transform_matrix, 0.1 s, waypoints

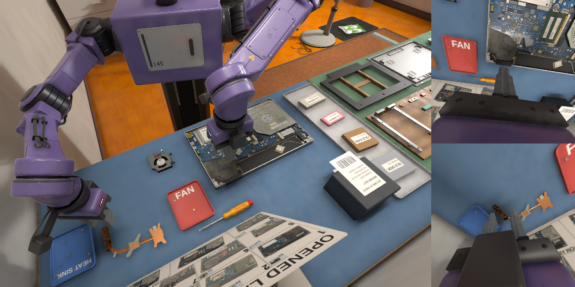R 630 -193 875, -1 0 -100, 14 99 0, 32. L 517 130 922, 0 0 -100, -34 94 0, 0. Base. Camera 848 76 1390, -62 4 -78, 11 99 -4
right matrix: -0.990 0.142 -0.009 0.630 0.142 0.990 0.004 -0.193 0.009 0.002 -1.000 0.875; gripper: 0.032
left matrix: -0.942 -0.336 0.002 0.517 -0.336 0.942 0.002 0.130 -0.002 0.001 -1.000 0.922; gripper: 0.000
base: 0.000 0.000 0.000

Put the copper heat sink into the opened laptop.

right matrix: -0.944 -0.329 -0.002 0.660 -0.329 0.944 -0.004 -0.208 0.003 -0.003 -1.000 0.858
left matrix: -0.937 -0.349 0.004 0.517 -0.349 0.937 0.005 0.130 -0.006 0.003 -1.000 0.922
